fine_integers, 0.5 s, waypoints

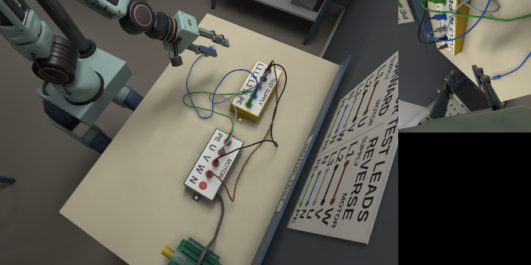R 404 312 130, 50 57 -65, -56 -36 -74, 46. Base. Camera 631 -142 700, -21 28 -94, 86 50 -5
40415,31175,12969,-20661,10032,-2767,4597,0,0,0

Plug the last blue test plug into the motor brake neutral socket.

34808,34856,9969,-17178,15712,2996,4601,27,-25,-9
